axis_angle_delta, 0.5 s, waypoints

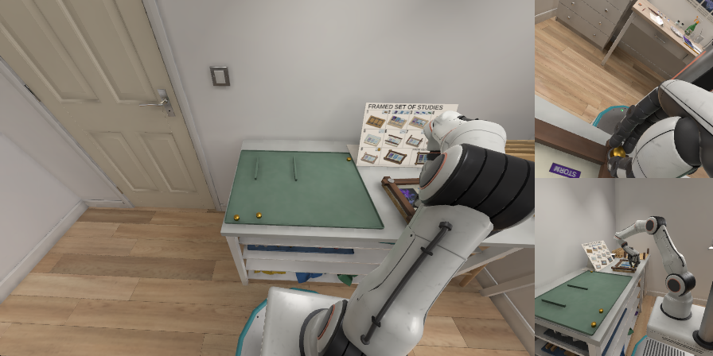R 451 -327 74, -1 -1 -100, -100 -1 1, 12, tips 22 48 177, 34 79 178, 9 83 178, -14 61 79, -31 60 72. Base. Camera 22 167 609, 70 10 -71, 15 -99 0

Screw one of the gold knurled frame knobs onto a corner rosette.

position: -0.3 0.1 0.0; rotation: 0.00 0.00 -1.00 56.9; gripper: 0.0; thumb: 0.2 1.2 -0.3; index: -0.2 -0.6 -0.2; middle: -0.1 -0.7 -0.3; ring: 0.0 -0.1 0.0; little: 0.1 0.0 0.0
base: 0.0 0.0 0.0
